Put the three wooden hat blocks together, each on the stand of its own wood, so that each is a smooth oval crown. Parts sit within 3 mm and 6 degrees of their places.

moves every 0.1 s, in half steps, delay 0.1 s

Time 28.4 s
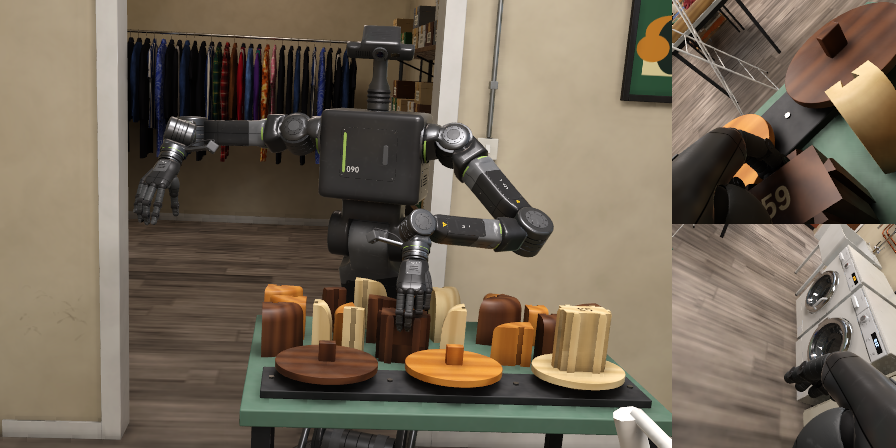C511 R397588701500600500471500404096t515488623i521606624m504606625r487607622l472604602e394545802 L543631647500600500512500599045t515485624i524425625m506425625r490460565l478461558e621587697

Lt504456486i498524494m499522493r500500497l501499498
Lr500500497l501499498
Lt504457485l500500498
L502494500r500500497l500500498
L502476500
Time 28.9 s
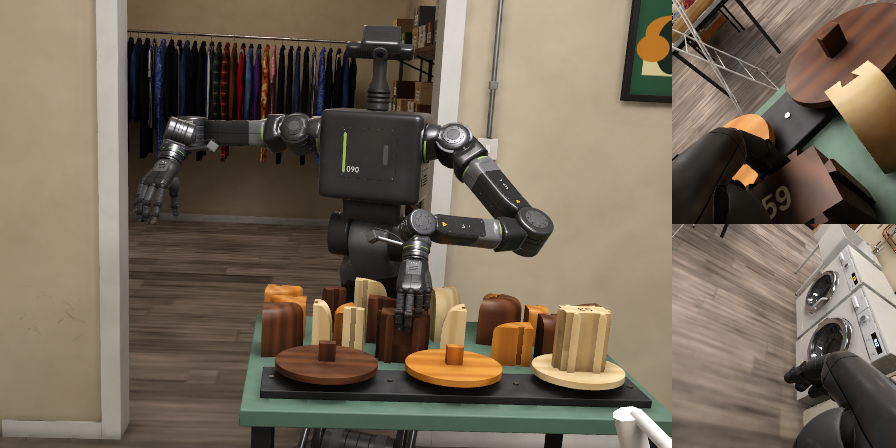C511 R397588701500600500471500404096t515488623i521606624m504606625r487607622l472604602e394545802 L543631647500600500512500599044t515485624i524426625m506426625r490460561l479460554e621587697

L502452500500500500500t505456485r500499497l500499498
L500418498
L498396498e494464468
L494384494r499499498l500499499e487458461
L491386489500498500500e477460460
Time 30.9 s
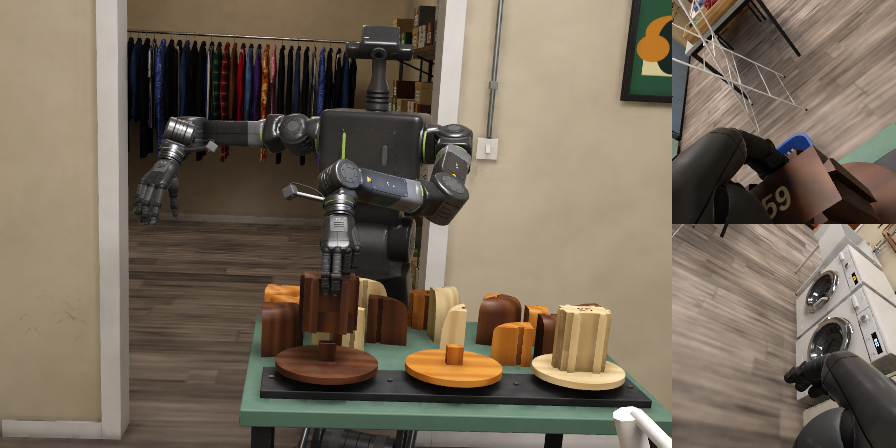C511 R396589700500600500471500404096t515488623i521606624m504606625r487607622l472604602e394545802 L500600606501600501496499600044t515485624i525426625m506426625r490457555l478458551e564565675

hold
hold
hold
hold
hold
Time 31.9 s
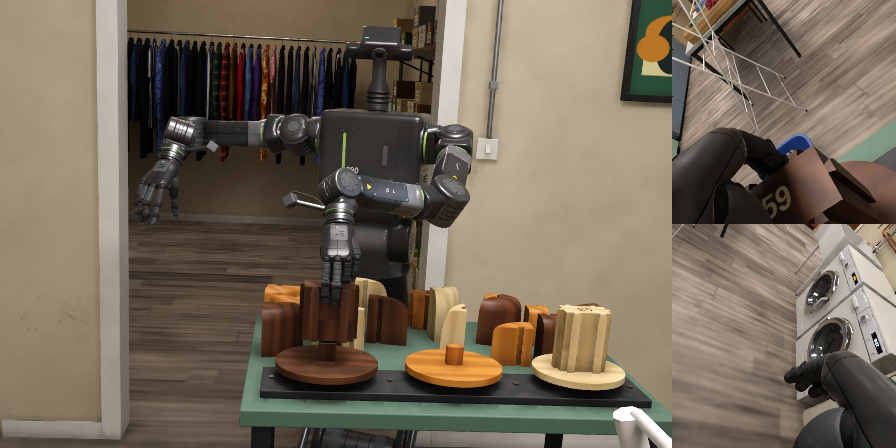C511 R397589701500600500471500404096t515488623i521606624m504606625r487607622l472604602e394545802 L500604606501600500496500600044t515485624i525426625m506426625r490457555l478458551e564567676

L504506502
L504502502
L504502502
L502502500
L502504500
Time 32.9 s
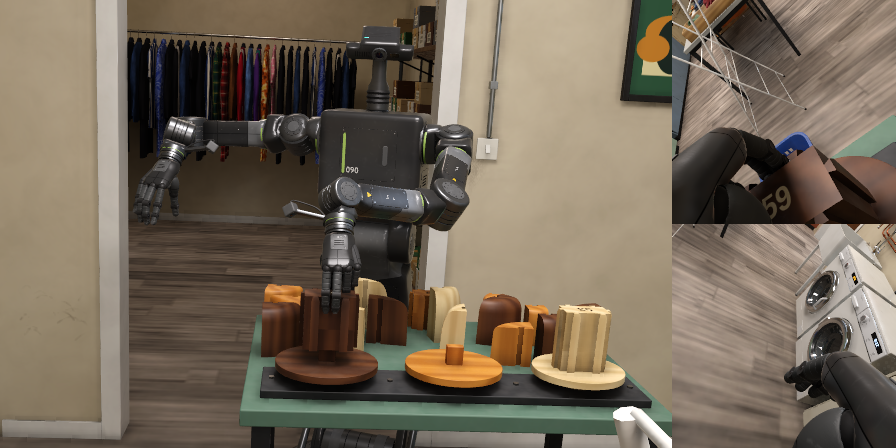C511 R397589701500600500471500404096t515488623i521606624m504606625r487607622l472604602e394545802 L501609606501600500496500600044t515485624i525426625m506426625r490457555l478458551e564569676

L502498502
hold
hold
Lt506456484i496523493
hold
L502494502
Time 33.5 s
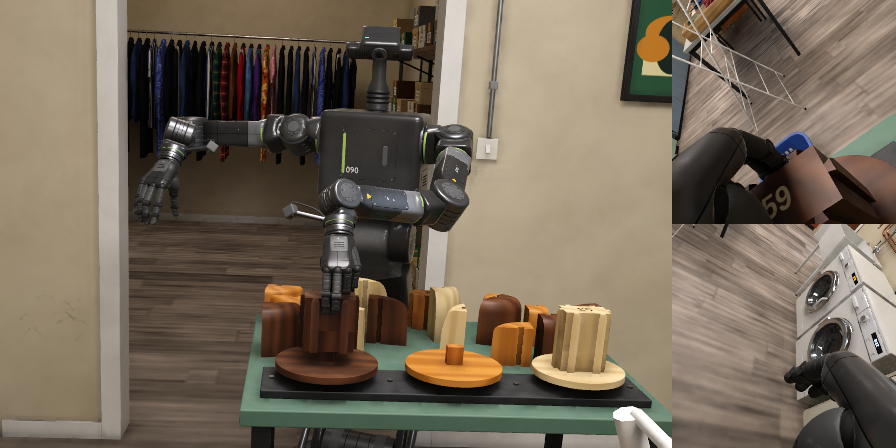C511 R397589701500600500471500404096t515488623i521606624m504606625r487607622l472604602e394545802 L500610606501600500496500600044t515485624i524426625m506426625r490457555l478458551e564569676

hold
hold
L504504502500502500500
L504514502498504500500
L504524502498504500500t503456484
L502528502500504500500t501466491i499518496m500516495
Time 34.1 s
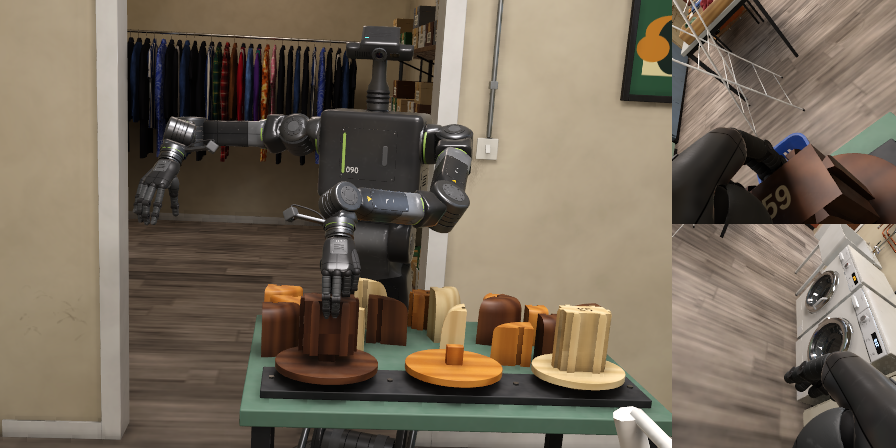C511 R397588701500600500471500404096t515488623i521606624m504606625r487607622l472604602e394545802 L500612606501600500498500600044t517485624i522425625m506426625r490457555l478458551e565570677

L504524500t500488498i500506499m500506498
L504514502t500501500i500499500m500499500
L502502502t500501500i500499500m500499500
L502496502t500501500i500498500m500498500
Lt500501500i500498500m500498500
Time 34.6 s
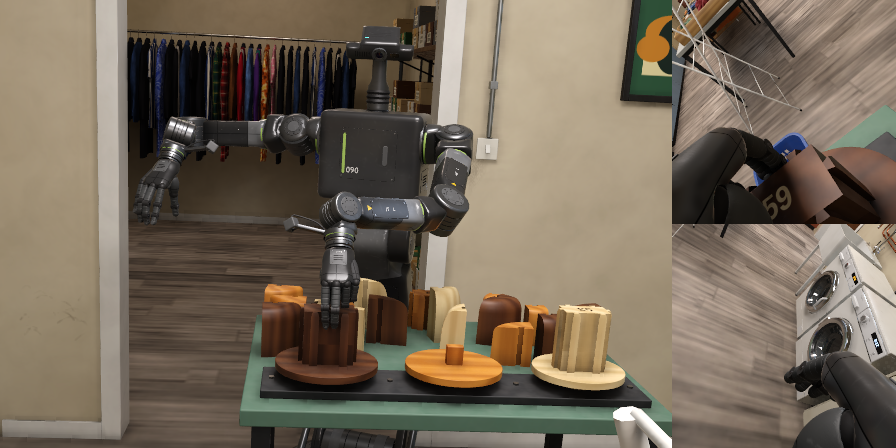C511 R397589700500600500471500404096t515488623i521606624m504606625r487607622l472604602e394545802 L501617606501600500499500600048t517487624i522424626m506425625r490457555l478458551e565572678

Lt500505500i500494500m500494500r500501501l500501501
Lt499508500i500490500m500490500r500501502
Lt499506500i501492500r500502506l500501504
Lt499502500i501496500r500501504l501502505
L502486502t499499500r500502507l501501506
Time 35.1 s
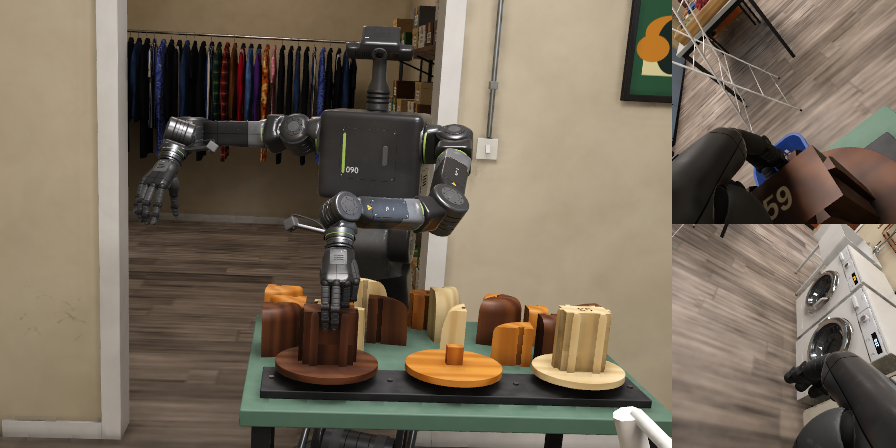C511 R397589701500600500471500404096t515488623i521606624m504606625r487607622l472604602e394545802 L501617606501600500499500600065t516494625i523414626m506414625r490458559l478460553e565572678

L504462502m501500500r500501505
L503442518t499499500r500501505l500499503
L501436548500502500500r500500502l500500502
L496452582500504500500r500500501e534504496
L495472606500506502500
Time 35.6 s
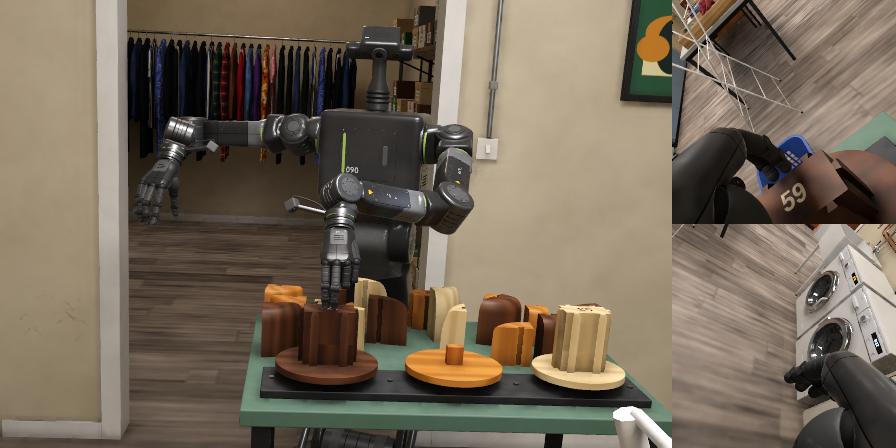C511 R397589701500600500471500404096t515488623i521606624m504606625r487607622l472604602e394545802 L500606612501600500500500600064t515493624i523414626m507414625r490460566l478460559e567571676

L494492618502506502500
L493506622502506500500l501500500
L492522614502506500500
L493540596
L497550572502504500500
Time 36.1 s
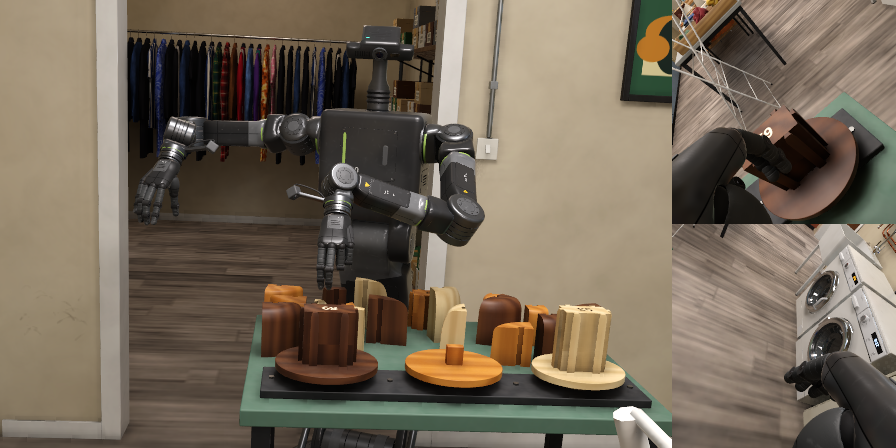C511 R397588701500600500471500404096t515488623i521606624m504606625r487607622l472604602e394545802 L498606637500600499505501600064t515493624i523414626m507414625r490460566l479461559e575578679

L499546540e505524512
L501532516
L502514504
hold
hold
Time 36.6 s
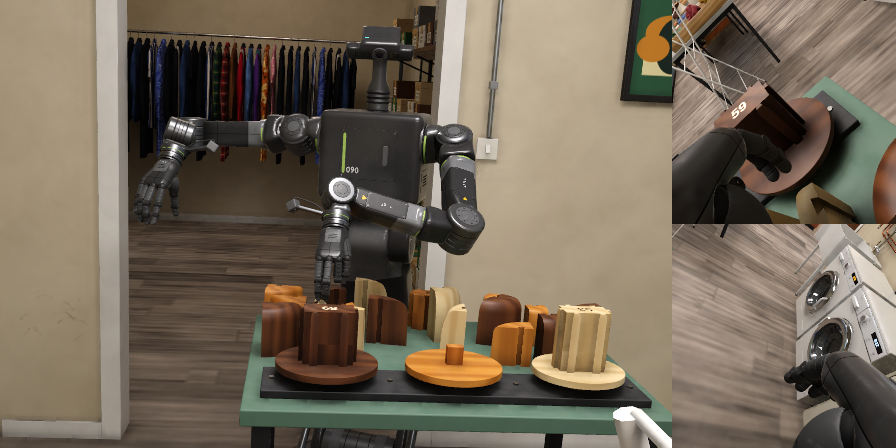C511 R397588701500600500471500404096t515488623i521606624m504606625r487607622l472604602e394545802 L497615647500600500506500600064t515493624i523414626m507414625r490460566l479461559e576584682

hold
L502516500
L502534500t500498500i500502500m500503500
L502550500t500495500i500504500m500505500
L502548500500500500500
L502538502t500496500i500504500m500505500
L502524502t500496500i500505500m500505500
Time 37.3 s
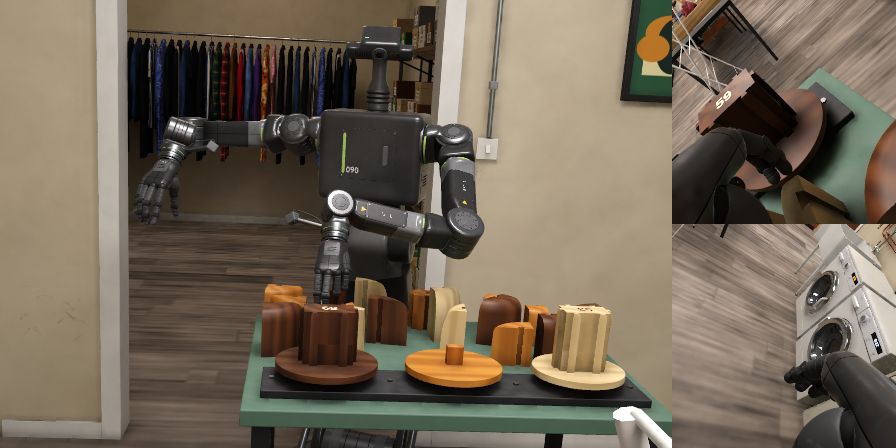C511 R397588701500600500471500404096t515488623i521606624m504606625r487607622l472604602e394545802 L497624646500600500506500600057t515490625i523417626m507418625r490460566l479461559e577588684

L502510502t500496500m500505500
Lt500496500i500505500m500505500
Lt500496500i500505500m500505500
Lt500496500i500506500m500505500
L504498500t500496500i500506500m500505500
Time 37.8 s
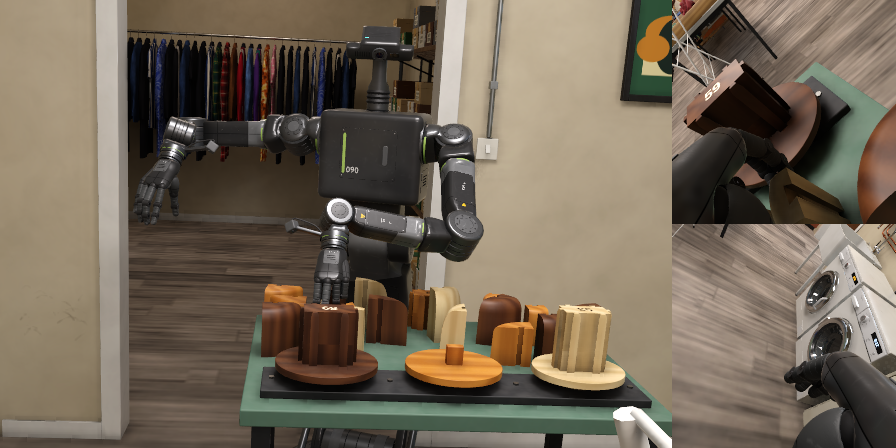C511 R397588701500600500471500404096t515488623i521606624m504606625r487607622l472604602e394545802 L497627647500600500507500600045t515484625i523424626m507425625r490460566l479461559e577589685

Lt500501500i500506500m499500500
Lt500491499i500504499m500504499
Lt502474494i499511497m499511496r500500498l500500498
Lt504458486i498518494m499519492r500500497
Lt504456484i498521494m499520492l501500497
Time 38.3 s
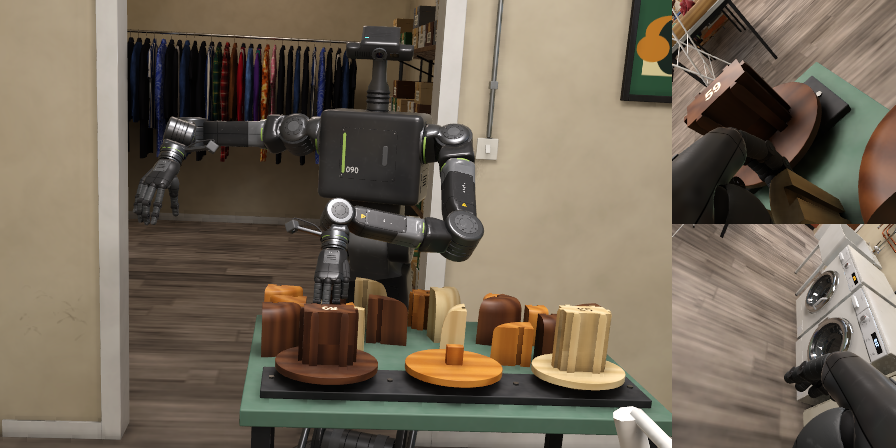C511 R397588701500600500471500404096t515488623i521606624m504606625r487607622l472604602e394545802 L497627647500600500507500600040t515483624i524428625m506428625r490460566l479461559e577589685

Lt504456483i498523493m499522491r500500497
L502484500r500500497l501499498
L502460500l500500498
L502430500r500500497l500500498e493470481
L502402502e490458475
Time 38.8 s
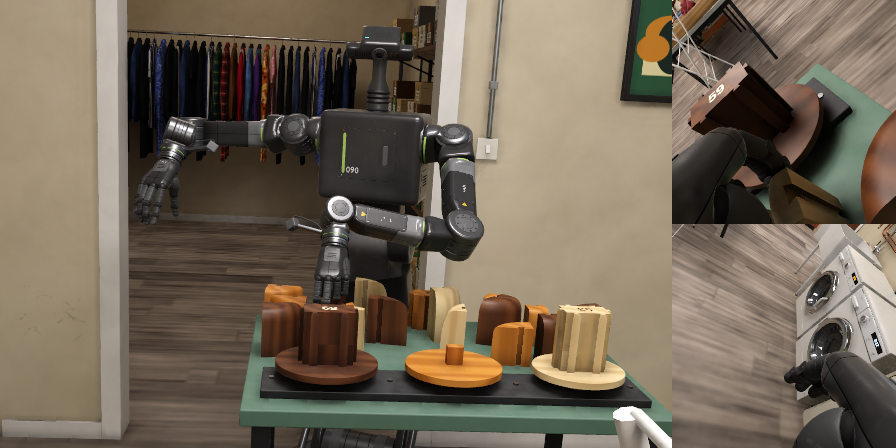C511 R397588701500600500471500404096t515488623i521606624m504606625r487607622l472604602e394545802 L497624646500600500506500600038t515481624i525428625m505428625r490460561l479460555e577588685

L504386500t505457483m500522492r500499497l500499498e486452473
L508380501e484450473
L520386497e494450474
L539392493i496523493r500499498l500499498e512452477
L561404486500498500500e531458480
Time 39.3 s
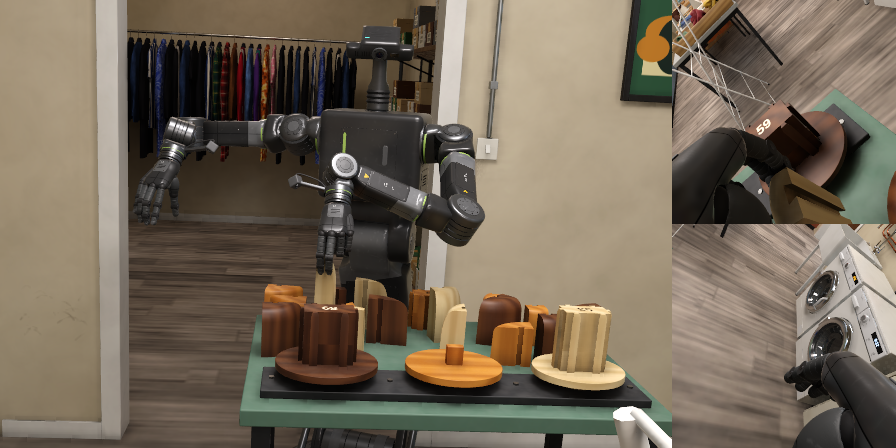C511 R396589701500600500471500404096t515488623i521606624m504606625r487607622l472604602e394545802 L498598646500600500506500600038t515481624i525428625m507428625r490459558l479459553e575577678

L581418484e556450480
L594434481502498498500r499499499e582438480
L602442477500498498500e601422483
L606456477e613420496
L610466478500498500500e610434510
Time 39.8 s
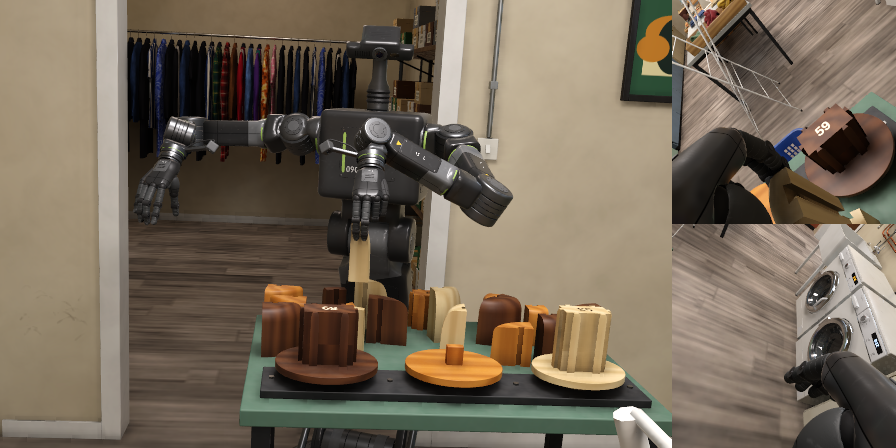C511 R397588701500600500471500404096t515488623i521606624m504606625r487607622l472604602e394545802 L518579642500600500505500600038t515481624i523428625m506428625r490458556l478458551e591563673

L612470476502496500500e607462524
L612478476e592482531
L612482476e588486536
L614486474500498498500
L614488474
